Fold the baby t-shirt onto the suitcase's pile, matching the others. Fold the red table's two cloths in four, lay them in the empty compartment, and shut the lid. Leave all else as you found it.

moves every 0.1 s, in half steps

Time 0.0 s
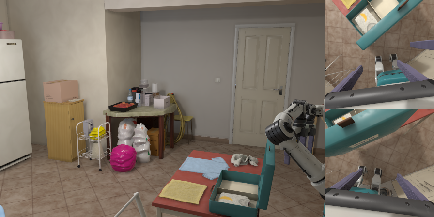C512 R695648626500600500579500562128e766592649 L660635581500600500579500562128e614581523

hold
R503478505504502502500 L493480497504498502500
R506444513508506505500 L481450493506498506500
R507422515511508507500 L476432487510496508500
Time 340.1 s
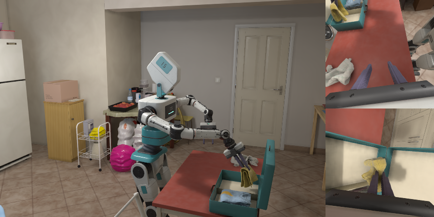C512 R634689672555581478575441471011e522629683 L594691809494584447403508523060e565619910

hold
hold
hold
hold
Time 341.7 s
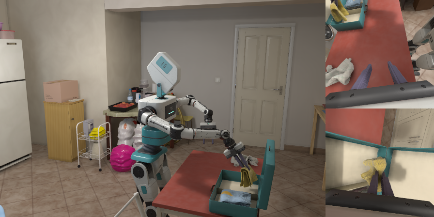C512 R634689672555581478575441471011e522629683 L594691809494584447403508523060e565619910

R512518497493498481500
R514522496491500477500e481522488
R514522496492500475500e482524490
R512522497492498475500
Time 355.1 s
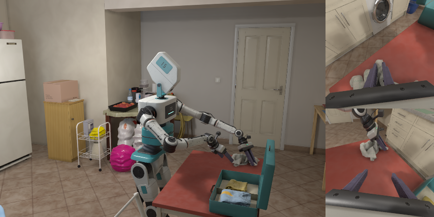C512 R619697743561571537552500415090e512649682 L679721770535579449418500443009e591645838

hold
hold
hold
L500500500500500500495
L500500500500500500495
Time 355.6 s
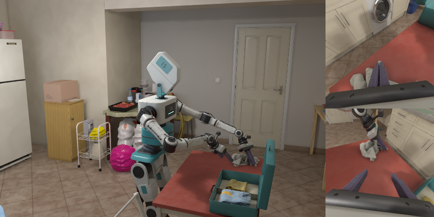C512 R619697743561571537552500415090e512649682 L679721770535579449418500443003e591645838

hold
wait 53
R492496495502498499500e492494491 L497480507
R485490491504496495500e479494480 L491460512497500499500
R483488487505496492500 L487452517
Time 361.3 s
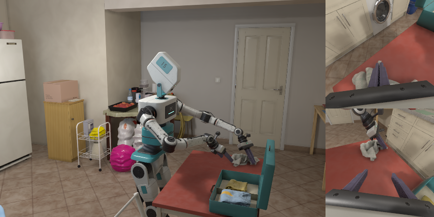C512 R617696742561569538553500415090e510648680 L678717772536578449418500443003e593644845

R481490488504496495500 L486450516497500499500e507472561
R475484485506494494500 L483438515496500498500
R465482484506492491500 L474428516493500497500
R459480483506490491500 L470424516493500497500
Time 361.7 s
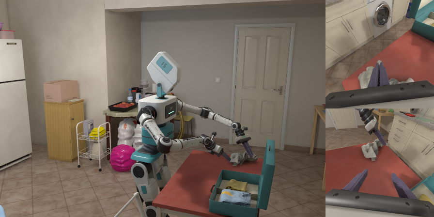C512 R611693738563564544557500418090e502648675 L674704775538576447418500442003e593637860

R459480483506490491500 L471422513493500497500
R461480482508492490500 L472420512492500495500
R461480482508492490500 L473420514492502495500
R461480482506490491500 L473420514493502497500e489468547
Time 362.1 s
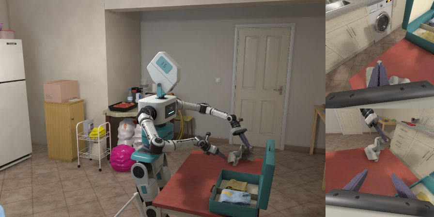C512 R602688734564557551562500422090e490647670 L668686779541571443418500442003e591631874

R462482483506490491500 L471424513493500497500e490466541
R466482486507492493500 L468424505493500497500
R468482486507494493500 L467424499492502495500
R471482487507494493500 L467424499492502495500
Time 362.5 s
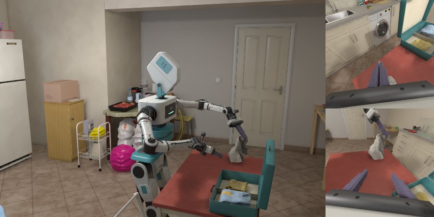C512 R594684731564550558567500426090e480646667 L661669780543567439418500442003e588625883

R471482487506494494500 L467426499492500495500
R472484489506494494500 L466422497492500495500
R471484487507494493500 L466424497492500495500
R471482487507494493500 L466424497492500495500
